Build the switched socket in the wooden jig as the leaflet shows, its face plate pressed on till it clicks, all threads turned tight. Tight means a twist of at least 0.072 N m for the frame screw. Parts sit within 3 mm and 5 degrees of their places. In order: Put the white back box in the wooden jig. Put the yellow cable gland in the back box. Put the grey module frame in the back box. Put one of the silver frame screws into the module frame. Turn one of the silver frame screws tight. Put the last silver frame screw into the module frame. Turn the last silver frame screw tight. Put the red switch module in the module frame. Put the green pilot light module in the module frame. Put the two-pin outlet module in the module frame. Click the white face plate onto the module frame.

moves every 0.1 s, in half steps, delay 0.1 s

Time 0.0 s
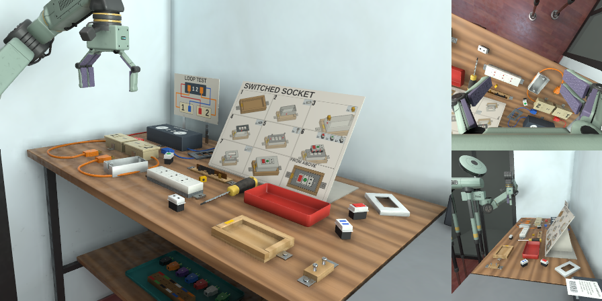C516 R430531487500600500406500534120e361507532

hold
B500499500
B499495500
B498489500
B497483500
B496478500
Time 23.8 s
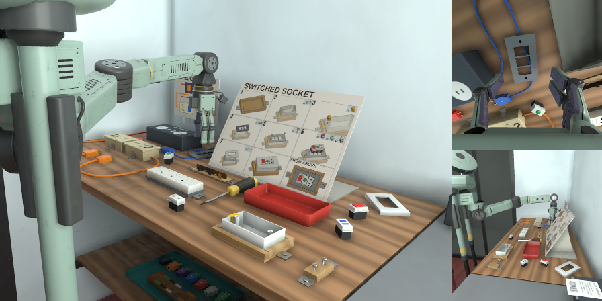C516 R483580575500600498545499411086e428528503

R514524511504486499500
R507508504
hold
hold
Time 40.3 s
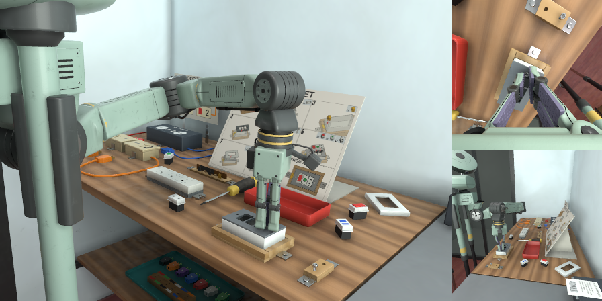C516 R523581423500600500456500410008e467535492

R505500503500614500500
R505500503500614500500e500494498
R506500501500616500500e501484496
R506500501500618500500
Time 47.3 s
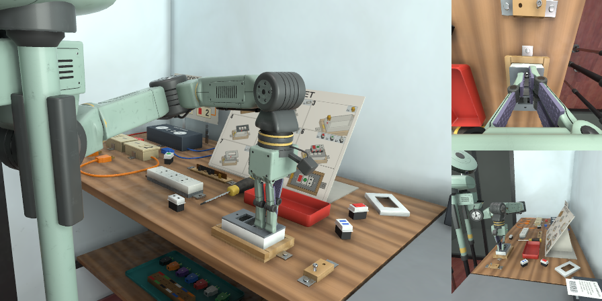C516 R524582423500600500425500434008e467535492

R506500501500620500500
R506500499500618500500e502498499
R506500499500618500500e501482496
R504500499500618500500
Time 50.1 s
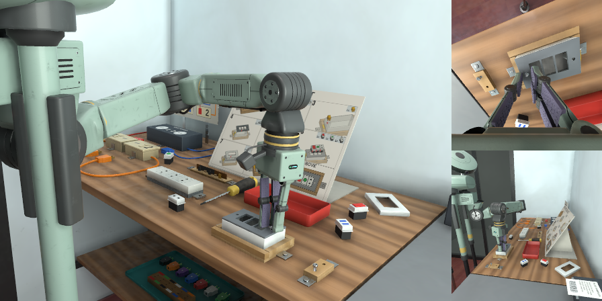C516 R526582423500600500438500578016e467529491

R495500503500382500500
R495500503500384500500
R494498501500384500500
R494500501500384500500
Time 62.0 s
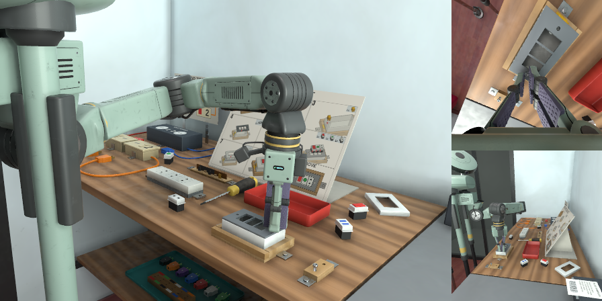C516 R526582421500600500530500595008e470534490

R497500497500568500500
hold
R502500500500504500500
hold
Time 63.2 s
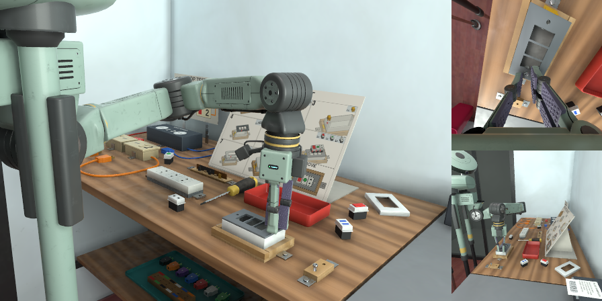C516 R526582421500600500530500595016e469534490

R499500506500386500500
R499500506500390500500
R497500505500390500500
R495500505500386500500
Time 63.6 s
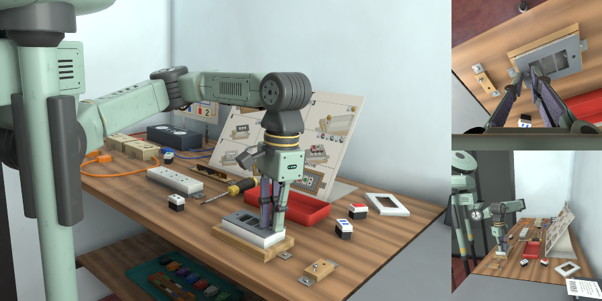C516 R526582423500600500450500587016e467528491

R495498503500388500500
R495500503500390500500
R493500503500386500500
R494500501500390500500
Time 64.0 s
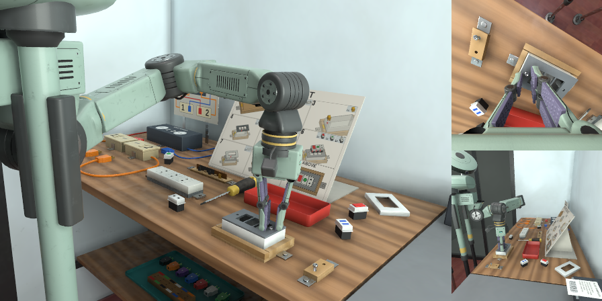C516 R525582423500600500401500512016e464519490

R494500499500388500500e494490501
R495500497500390500500e499506504
R495500497500388500500
R495500495500390500500e500500500
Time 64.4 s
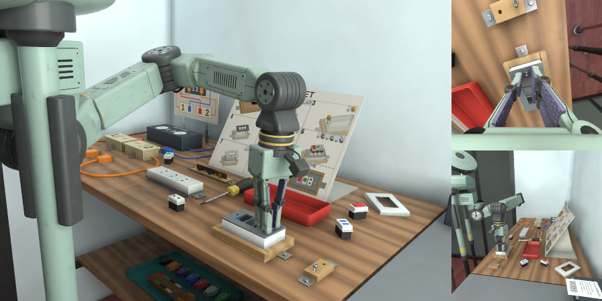C516 R524582423500600500424500435016e463517490

R496498493500388500500e500500500
R499500494500388500500e504506501
R499500494500388500500e504502499
R501500494500388500500e505498497
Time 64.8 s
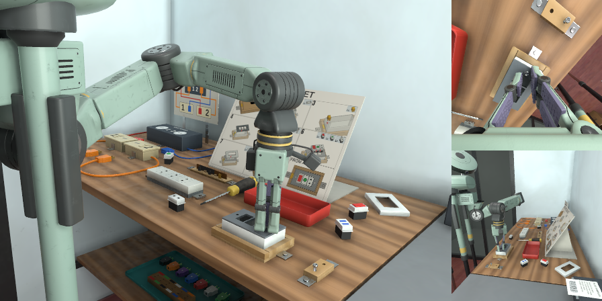C516 R523582422500600500485500401016e463517490

R501500494500386500500e507504497
R503500495500388500500
R503502497500398500484e509512498
R502500499500432500500
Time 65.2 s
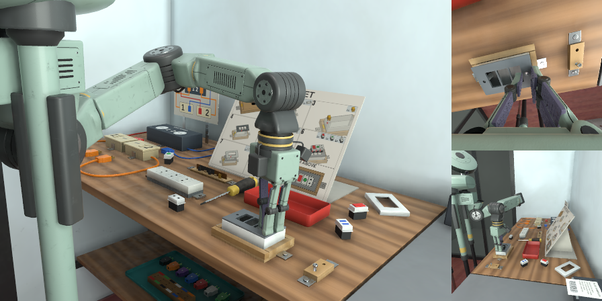C516 R523582421500600500570500429016e464518489

hold
Re502506500
hold
hold
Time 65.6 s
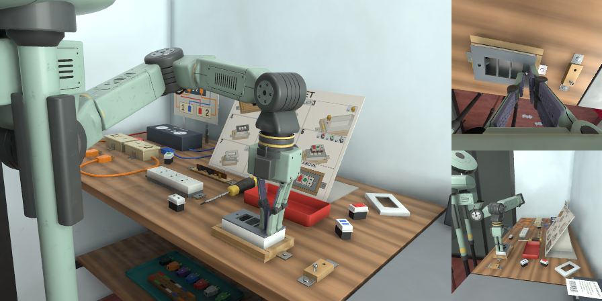C516 R524582420500600500583500444008e465519489

hold
hold
R500500500
hold
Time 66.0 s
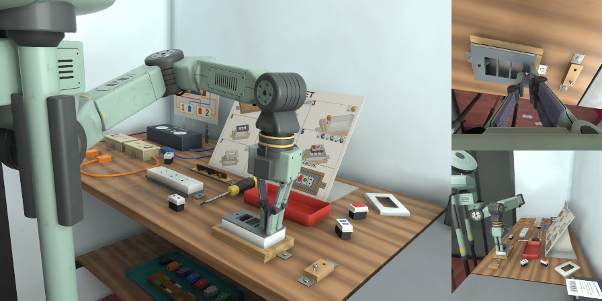C516 R524582420500600500583500444008e465520489

hold
R498500501500548500500
R497500505500598500500
R496500507500620500500
R496500507500620500500
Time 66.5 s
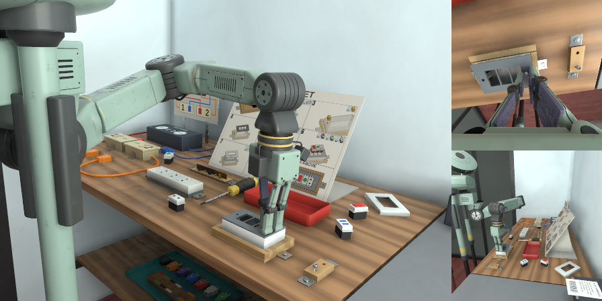C516 R523582421500600499540499408008e465524491

R498500508500622500500
R500500508500616500500e507538504
R503500505502586500500
R501500502502558500500
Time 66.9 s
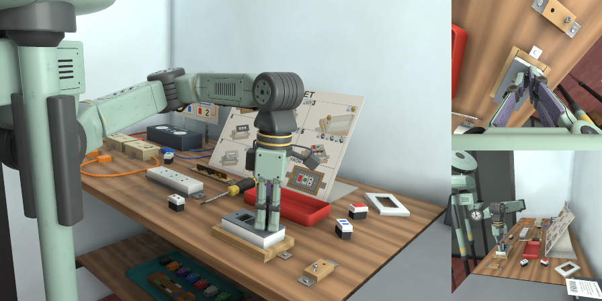C516 R523582423500600500468500405008e465530492

R501500502500542500500
R501500502500540500500
R501500502500540500500
R501500502500544500500
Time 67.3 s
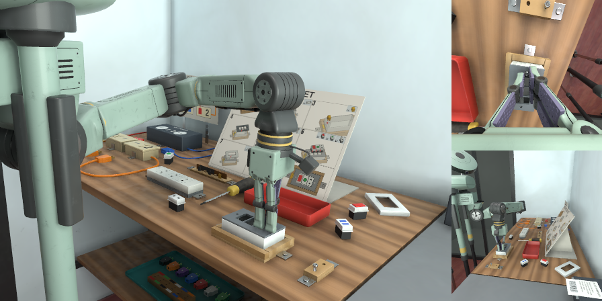C516 R523582423500600500436500423008e466533492

R503500503500570500500
R507500504500602500500e500496500
R507500504500618500500e500490498
R508500502500622500500e504506499
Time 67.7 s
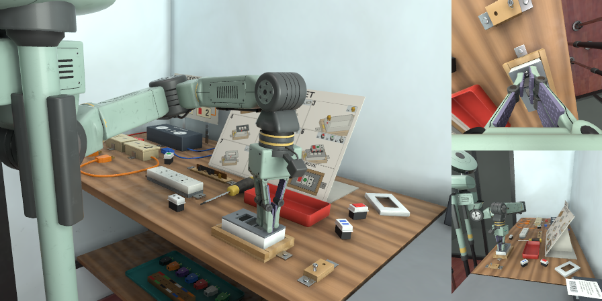C516 R524582424500600500405500468008e467534492

R508500500500622500500e507506497
R509500498500618500500e505490495
R507500497500598500500e502494499
R505500497500576498500
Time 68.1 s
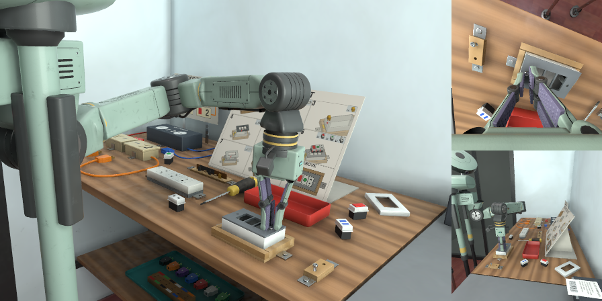C516 R526582424500600500414500551008e467534492

R503502497500568500500
R503500497500566500500
R503500497500566500500
R503500497500566500500e498484500
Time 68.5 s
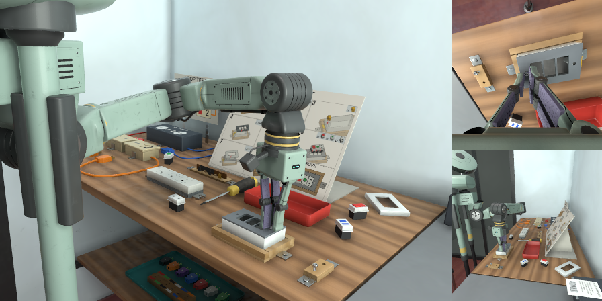C516 R526582423500600500450500586008e469536491

R503500497500566500500e496474499
R501500496500562500500
R500500498500550500500
R500500498500532500500
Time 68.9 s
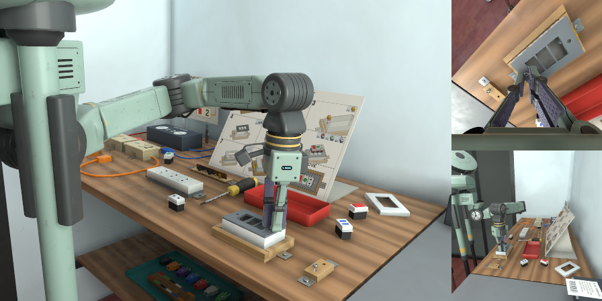C516 R527582422500600500494500600008e469533490

R500500500500498500500
hold
hold
hold
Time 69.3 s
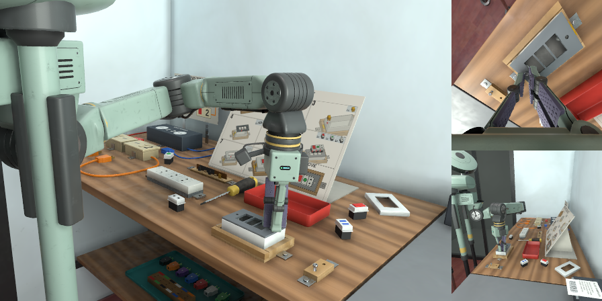C516 R527582422500600500496500600008e469534490

hold
R500500500500500500510
R500500500500500500509
hold
hold
